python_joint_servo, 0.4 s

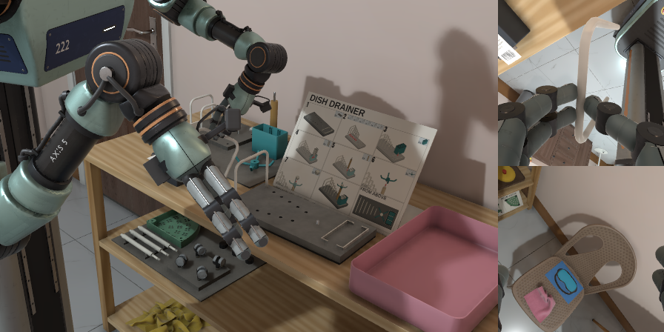R joints 8 14 136 7 -103 62, 507 -288 1231, 65 -9 -76, 41 -79 45, 126, tips 0 -75 146, 12 74 147, -12 74 147. L joints -28 62 118 68 -105 146, 191 410 1047, -53 -1 -85, 43 -86 -25, 4, tips 0 10 146, 12 -10 146, -12 -10 146. Torso joints 930. Base. Camera 710 -847 1606, -29 85 -43, 94 33 1
right.servo_j([0.140, 0.250, 2.381, 0.120, -1.805, 1.081])
right.gripper.move(0.126)
right.move_thumb(0.000, -0.075, 0.146)
right.move_index(0.012, 0.074, 0.147)
right.move_middle(-0.012, 0.074, 0.147)
left.servo_j([-0.490, 1.090, 2.061, 1.180, -1.839, 2.549])
left.gripper.move(0.004)
left.move_thumb(0.000, 0.010, 0.146)
left.move_index(0.012, -0.010, 0.146)
left.move_middle(-0.012, -0.010, 0.146)
torso.move(0.930)
base.move(0.000, 0.000, 0.000)

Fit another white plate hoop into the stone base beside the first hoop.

right.servo_j([0.141, 0.248, 2.378, 0.118, -1.804, 1.079])
left.servo_j([-0.449, 1.102, 1.959, 1.137, -1.786, 2.609])
left.gripper.move(0.000)
left.move_thumb(0.000, 0.002, 0.142)
left.move_index(0.012, -0.004, 0.144)
left.move_middle(-0.012, -0.004, 0.144)
